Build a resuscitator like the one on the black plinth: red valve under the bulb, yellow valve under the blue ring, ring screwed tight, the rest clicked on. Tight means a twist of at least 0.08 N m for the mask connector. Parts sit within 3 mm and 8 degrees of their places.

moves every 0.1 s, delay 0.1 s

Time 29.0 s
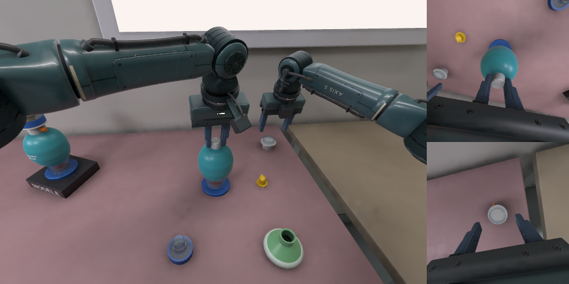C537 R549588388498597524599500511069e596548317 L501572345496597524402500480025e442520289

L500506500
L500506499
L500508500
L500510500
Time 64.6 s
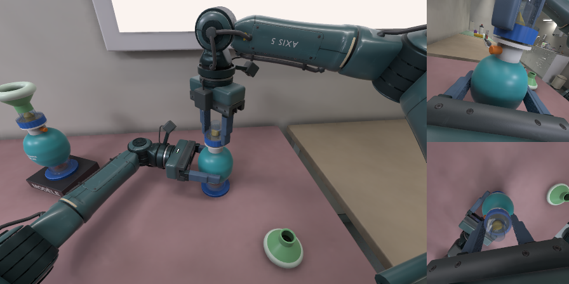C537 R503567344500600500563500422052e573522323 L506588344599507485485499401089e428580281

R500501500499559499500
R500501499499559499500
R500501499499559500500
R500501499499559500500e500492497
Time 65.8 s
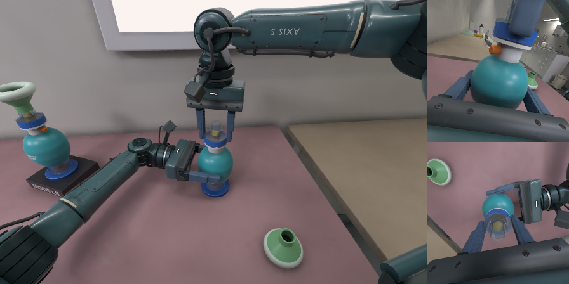C537 R503567344500600499404500529052e572511320 L506588344599507485485499401089e428580281

R500501500500559500500e497487494
R500501500500558500500
R500501500500549499500
R500501500500536499517
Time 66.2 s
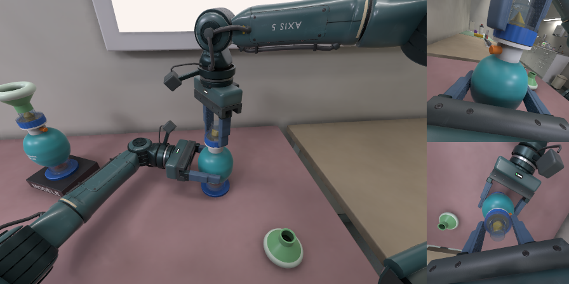C537 R503567344500600499458500591051e572506318 L506588344599507485485499401089e428580281

R500501500500520500500
R500500500
R500499500500501500500
R500499500500497500500
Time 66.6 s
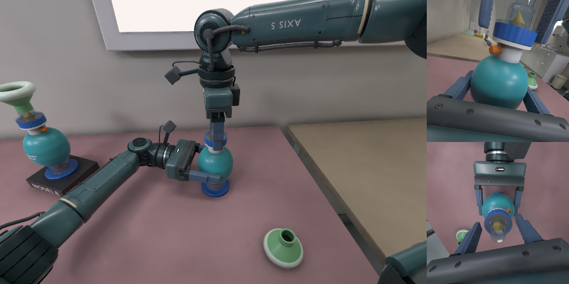C537 R503567344500600499491501600068e571505317 L506588344599507485485498401089e428580281

R500500500500485500500
R500500500500469500500
R500500500500454500500
R500500500500444500500
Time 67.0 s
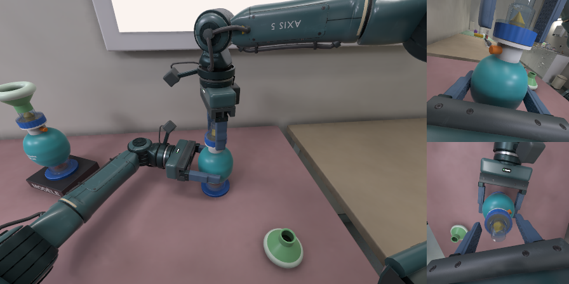C537 R503567344500600499470501595068e571506317 L506588344599507485485498401089e428580281

R500500500500440500500
R500500500500439500500e502509504
R500500500500439501500
R500500500500439501500
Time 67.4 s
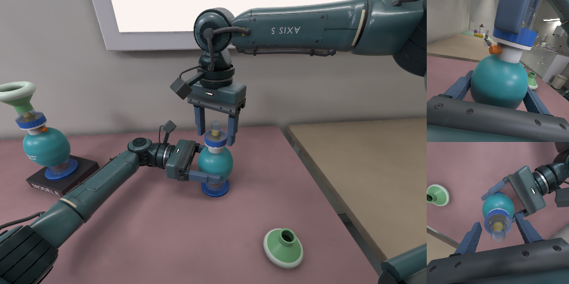C537 R503567344500600500409500542068e572511319 L506588344599507485485498401089e428580281

R500500500500439500500
R500500500500441500500
R500500500500450500500e500505502
R500500500500463500479
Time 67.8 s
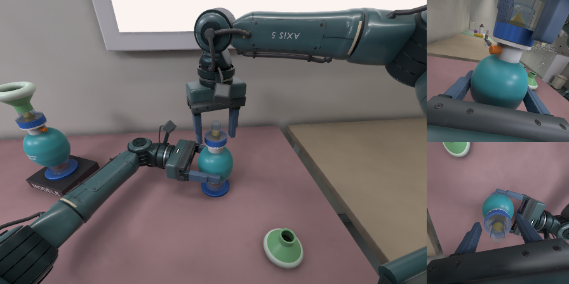C537 R503567344500600500409500458068e573515321 L506588344599507485485498401089e428580281

R499500500500479500500
hold
hold
hold
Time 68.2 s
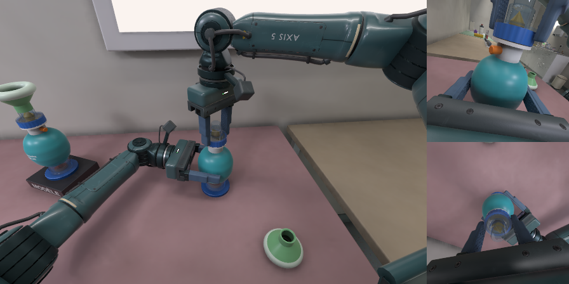C537 R503567344500600500429500429052e573516322 L506588344599507485485499401089e428580281

hold
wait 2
R500500500500512500500
R500500500500526500500
R500500500500538500500
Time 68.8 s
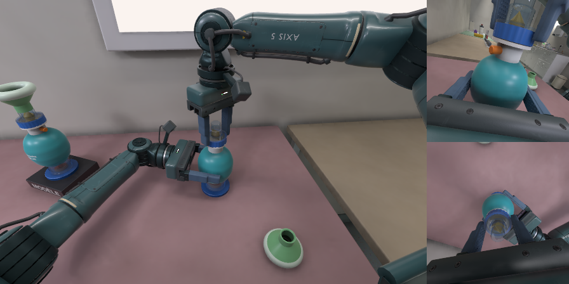C537 R503567344500600500422500438052e573516322 L506588344599507485485499401089e428580281

R500500500500544500500
R500500500500548500500e499490496
R500500500500549500500
R500500500500549500500
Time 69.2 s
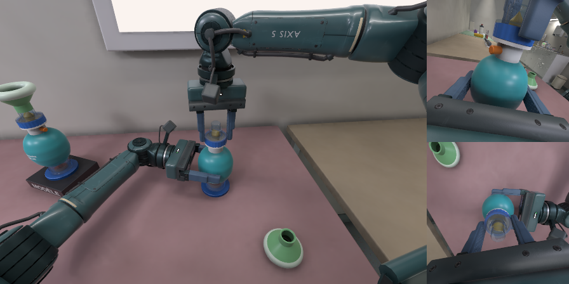C537 R503567344500600499400500497052e573513321 L506588344599507485485498401089e428580281

R500500500500547499500
R500500500500540499500
R500500500500531500500
R501500500500523500500
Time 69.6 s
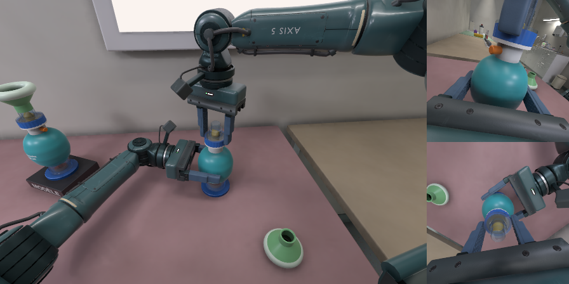C537 R503567344500600500417500555052e572510319 L506588344599507485485499401089e428580281

R501500500500518500500
R500500500500514499500
R500500500500510499500
hold
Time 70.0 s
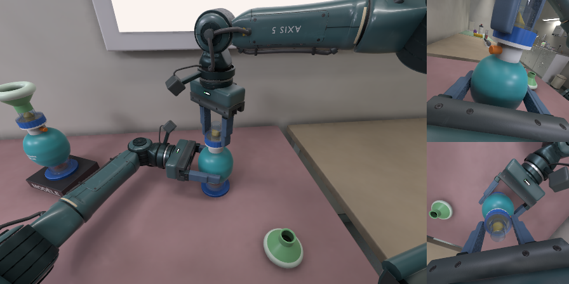C537 R503567344500600500432500573052e572509319 L506588344598507484484499401089e428580281

hold
hold
R500500500500501500517 L500500501500499500521
hold
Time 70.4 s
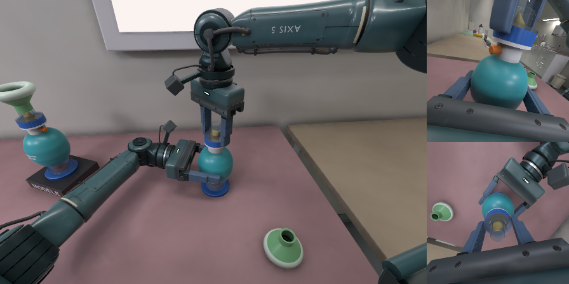C537 R503567344500600500434500575053e572509319 L506588344598507484484499401089e428580281

hold
hold
hold
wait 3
R500490500 L487498502
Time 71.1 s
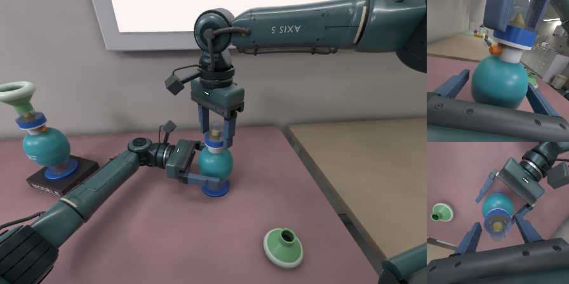C537 R503567344500600500434500575069e572509319 L506588344599507485485499401110e428580281

R501477500e499489494 L473496504
R505462502e501484491 L456491504500499501500
R512457504 L450486501500497501460
R527468509 L460479491500494502460
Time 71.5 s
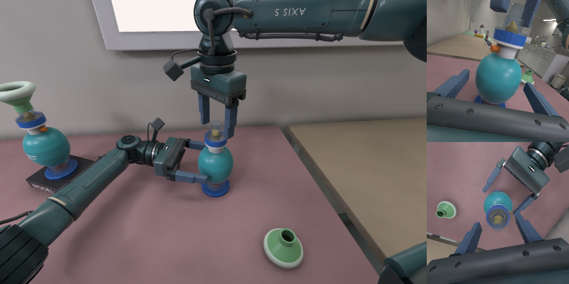C537 R504559344500600500434500575069e572505317 L496586345599507485485499401110e423579280

R540486513 L477475480500492502460
R548496516 L489472470499491503460
R548499516 L496470464499489503465
R549499515 L502471458500488504500e456494464
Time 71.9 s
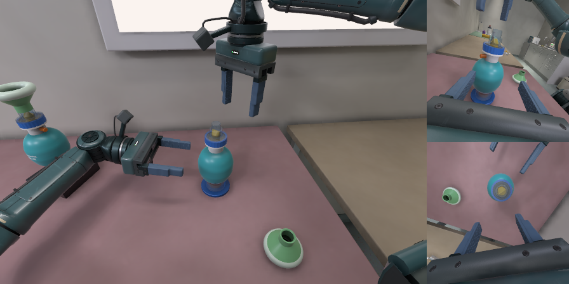C537 R518550349499600500434500575069e582505313 L484576338599511496497498400082e404580269

R551498516500500499500 L512475452500486504500e458487465
R550498516 L521482448500485504500
R539499513 L529491448500486504500
R526500509 L532499453500488503500
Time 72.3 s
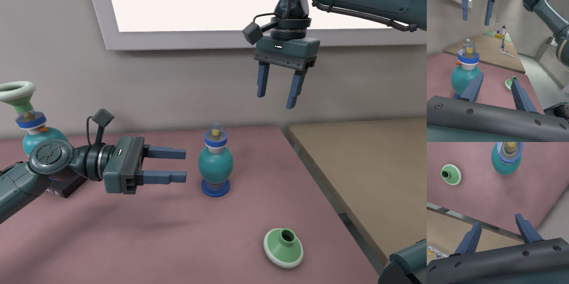C537 R539549356500600499434500575069e594510309 L488566319597517517518498402056e387576255

R512500504 L530506464499492501500
L525509474500496500500e501491507
L519509484500498500500e513529500
L514508490500498500500e524556492
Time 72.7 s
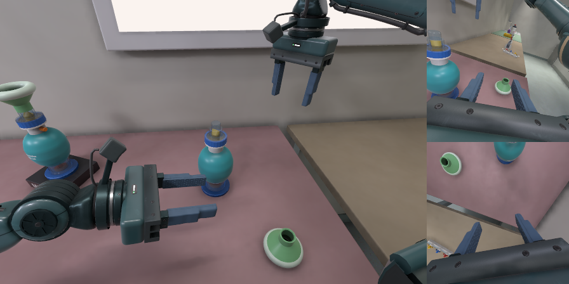C537 R545550358500600499434500575069e597511308 L500568304593520529530499405056e382567254

R500500500 L515513493e536570485
L524522490500497501500e548573481
L533531487500497501500e558569475
L540538486500497501500e565563467
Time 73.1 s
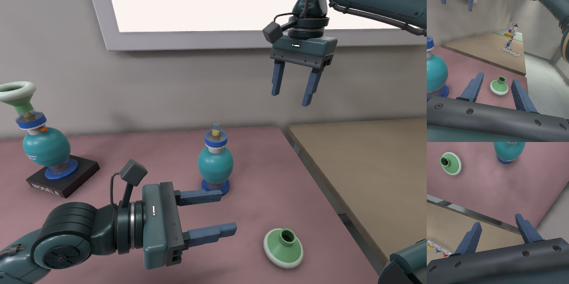C537 R545550358500600499434500575069e597511308 L508574300593521532533499406056e397593249

L495501503500499501500
hold
hold
hold
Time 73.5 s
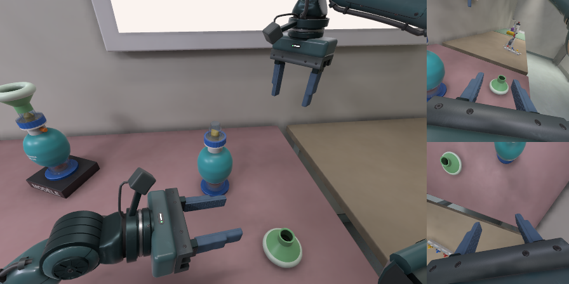C537 R545550358500600500434500575069e597512308 L508575300592522534534500406056e397595248

hold
L501492501500505500500
L503484501500510500500
L507481501500514500500
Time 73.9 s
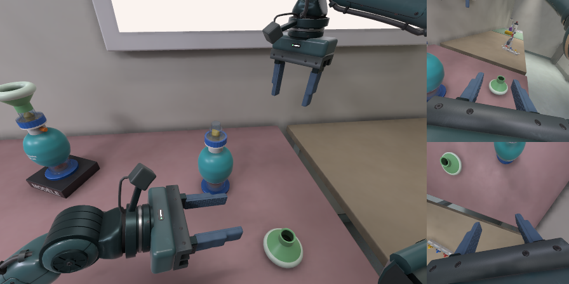C537 R545550358500600499434500575069e597511308 L509573300593522529530500405056e398594249

L511484500500516499500
L515491502500516499500
L517497504500516499500
R500500500 L519501504500516500500
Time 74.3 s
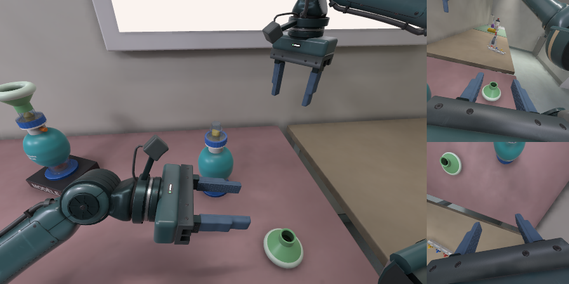C537 R545550358500600499434500575069e597511308 L514568300597521508509500400056e401588260

L520503504501516500500
L518504504501515499500
L515504504500513499500
L509502502500507500500
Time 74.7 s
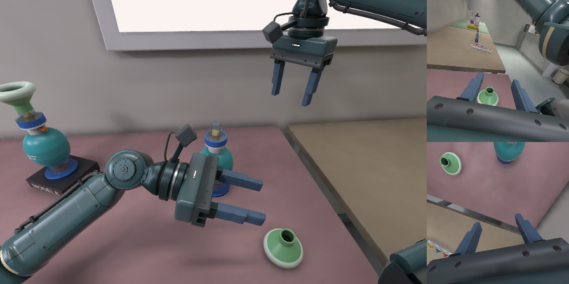C537 R545550358500600499434500575069e597511308 L521569302597520486486500401056e412589268

hold
L500500500500500500500
hold
hold
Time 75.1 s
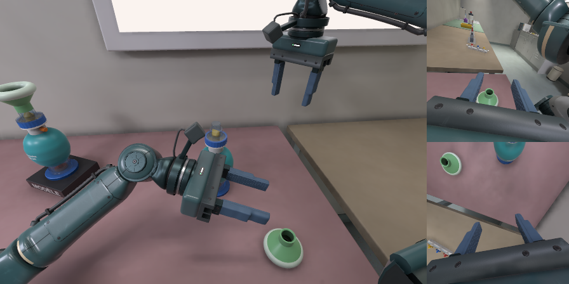C537 R545549358500600500434500575069e597511308 L523569303596521482482500402056e416589270

Le497496501
Le489486505
Le482474509
Le480468510
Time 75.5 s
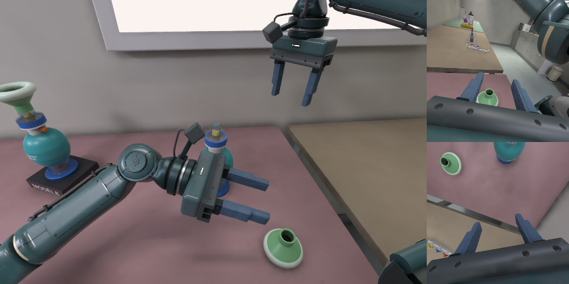C537 R545550358500600499434500575069e597511308 L523569303596521482482500402056e414586271

L499500500e483467510
Le486467509
Le489468508
L500501500e490468507
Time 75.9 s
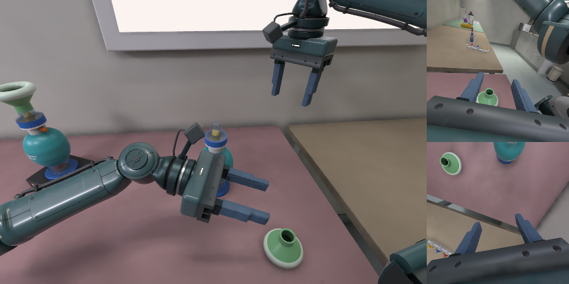C537 R545550358500600499434500575069e597512308 L523569303596520482482500402056e406573275

L500501500e494477505
hold
hold
hold
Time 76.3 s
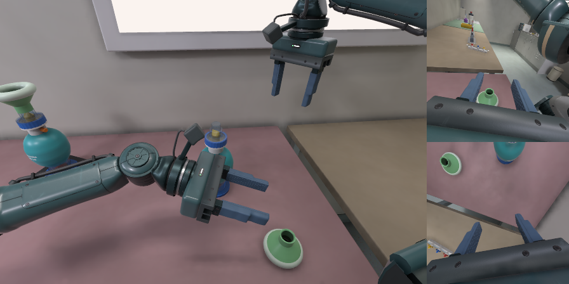C537 R545550358500600499434500575069e597512308 L523570303596520482482500402056e404564277

L503511500
L506523501
L510536501
L512541501
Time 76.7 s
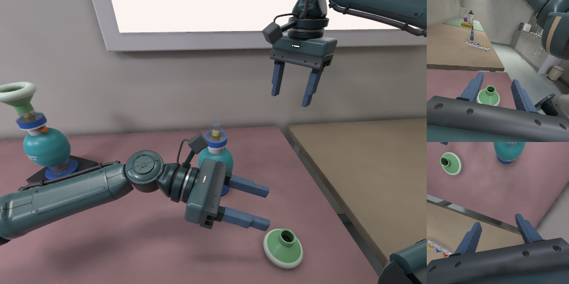C537 R545550358500600499434500575069e597512308 L524576303596520482482500402056e405567277

L515542499
L518536498
L521528497
L524520496
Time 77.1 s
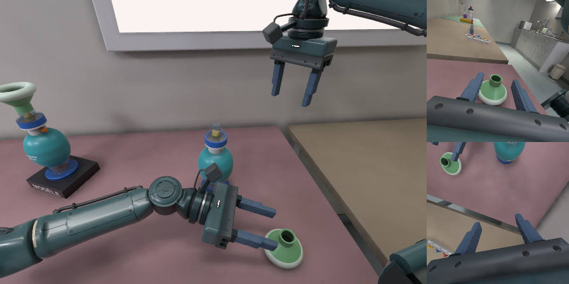C537 R545550358500600499434500575069e597512308 L531592303596520482481500402056e412578276

L523513496e518503507
L519509496e515501506
L511504499
L504502499
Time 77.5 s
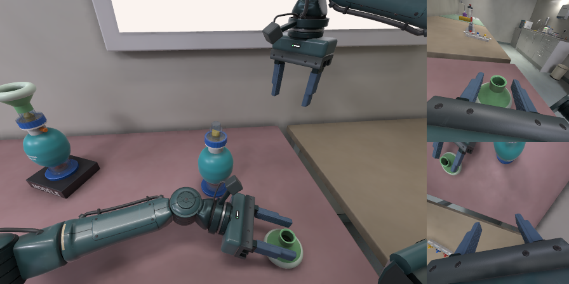C537 R545550358500600499434500575069e597512308 L540597302596520482482500402056e419581278

hold
hold
L499500500500500500460
L499500500500500500460
L500500500500500500460
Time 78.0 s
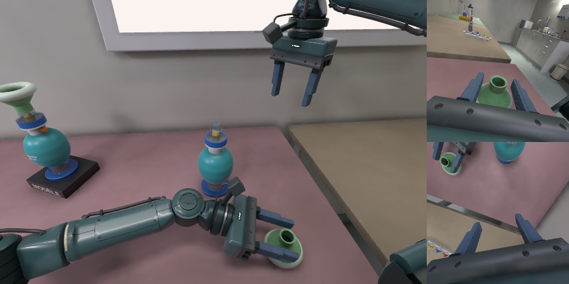C537 R545550358500600499434500575069e597512308 L540597301596520482482500402051e420581278

L500500500500500500460
L500500500500500500466
hold
L500500500500500501500
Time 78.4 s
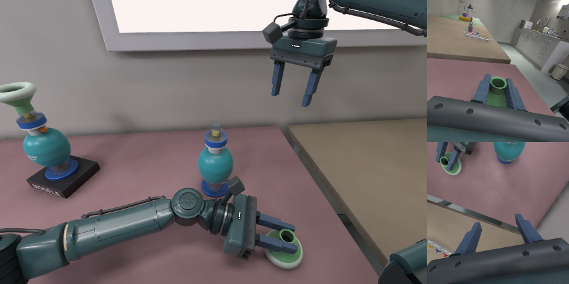C537 R545550358500600500434500575069e597512308 L540597302596520482482501402029e420581278

L500490501
L499476501501500500500
L495457505508502497500
L491445508517504494500
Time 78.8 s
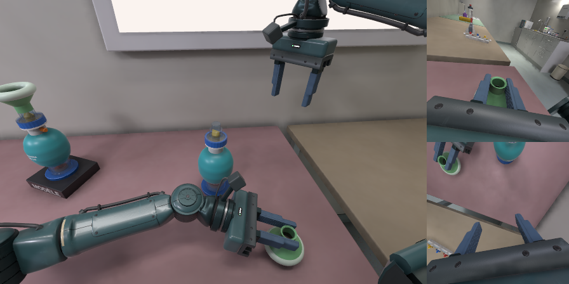C537 R545550358500600499434500575069e597512308 L540592302596521482482501402029e419578280

L487438512526505491500
L484438514532505489500e491487502
L481439517537505487500e493491501
L479443518541506485500e497497500
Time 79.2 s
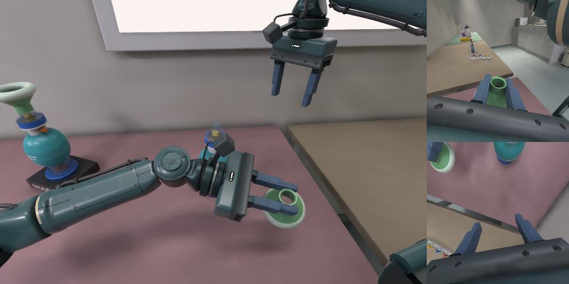C537 R545550358500600499434500575069e597512308 L535568306597517483478536409029e416570282

L476452518544505484500
L474463517546504484500
L472475517546502484500
L472483516547502484500
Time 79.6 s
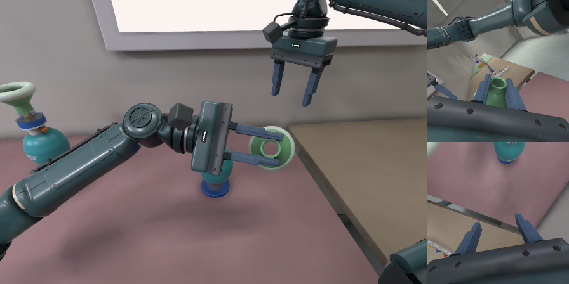C537 R545550358500600499434500575069e597511308 L525548313598507483485586451029e415571281

L472491515547501485500e503519491
L472496516547499485500e504518492
L474499518547498485500
L478501520546497485500
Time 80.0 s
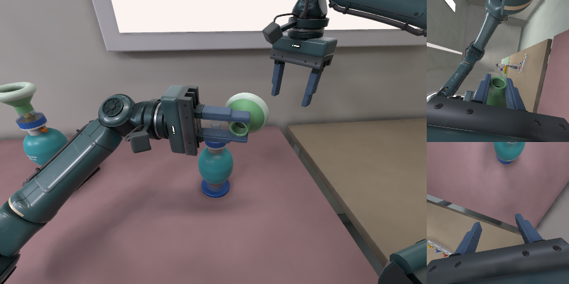C537 R545550358500600500434500575069e597512308 L513543319599498484504599516029e416580277

L483501522545496486500
L487503525544495486500
L493504529543494487500
L498506532541494487500
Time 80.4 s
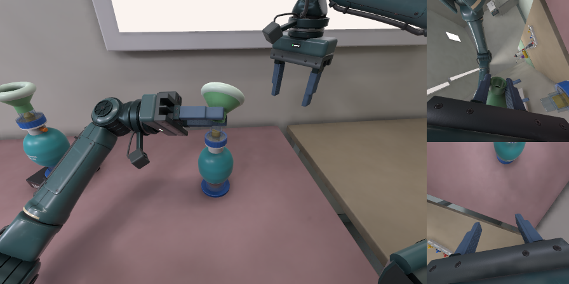C537 R545550358500600499434500575069e597511308 L505543328598489484519566573029e423585276

L502508534540493488500e525491512
L503510532536492489500
L502514522526494493500
L501516512514497496500
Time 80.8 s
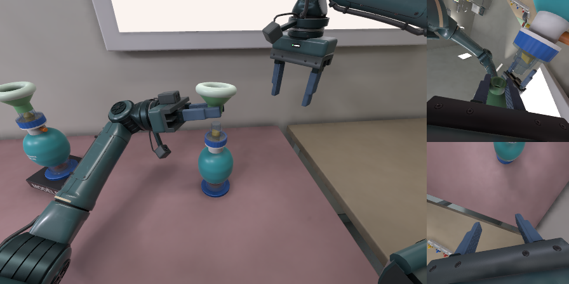C537 R545550358500600499434500575069e597511308 L504546342597481485518514597029e434583281

L500512504506498498500
L500505501
hold
hold
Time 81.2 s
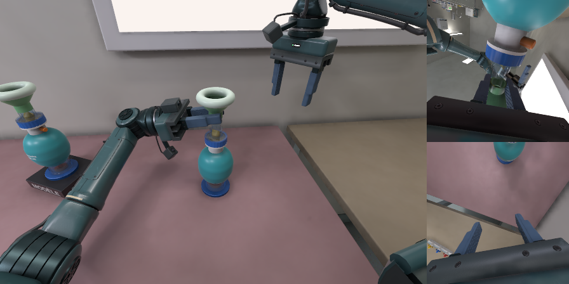C537 R545550358500600499434500575069e597511308 L504551345597479485515500599029e436583281

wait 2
L501501499500500501500
L501503499
L501504498
L500504498
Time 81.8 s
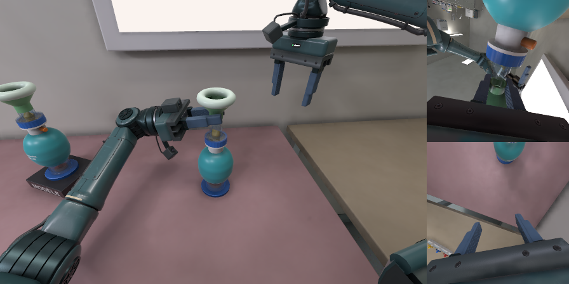C537 R545550358500600499434500575069e597511308 L505551344597480486515500599029e436583281

L500504498
L500505499
L500506500
L500506500
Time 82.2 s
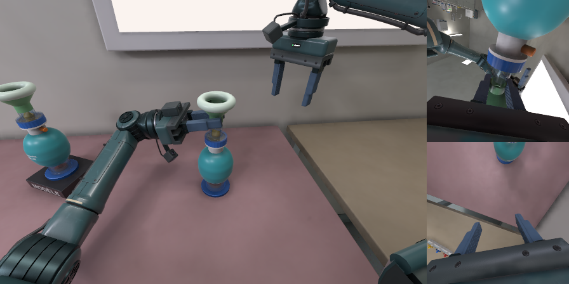C537 R545550358500600499434500575069e597511308 L505553344597480486515500599029e436584281

L500506500
L500506500
L500505500
L500504500
